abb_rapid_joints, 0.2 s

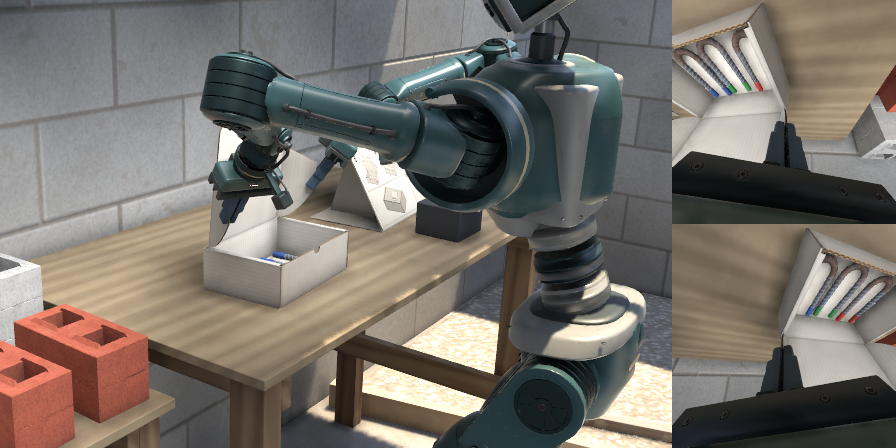R joints 100 47 -109 114 -116 52 48, 517 -129 940, 52 26 -82, -50 87 -4, 2. L joints 113 48 -123 119 -118 48 60, 504 157 941, 54 -20 -82, 40 92 4, 3. Torso joints 367. Base. Camera -424 1324 1398, 50 -82 -30, -85 -53 4
T_ROB_R: MoveAbsJ [100.5,46.8,-108.7,114.4,-115.9,52.2,48.0], vmax, fine, tool0;
T_ROB_R: g_MoveTo 2.4;
T_ROB_L: MoveAbsJ [112.9,47.6,-123.4,119.1,-117.6,47.8,60.1], vmax, fine, tool0;
T_ROB_L: g_MoveTo 2.7;
Set_torso [366.6];
Set_base [0.0,0.0,0.0];

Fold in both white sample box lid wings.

T_ROB_R: MoveAbsJ [98.5,43.9,-107.5,117.5,-124.8,58.9,65.3], vmax, fine, tool0;
T_ROB_R: g_MoveTo 3.5;
T_ROB_L: MoveAbsJ [110.2,44.4,-120.8,121.5,-125.0,55.6,77.1], vmax, fine, tool0;
T_ROB_L: g_MoveTo 4.6;
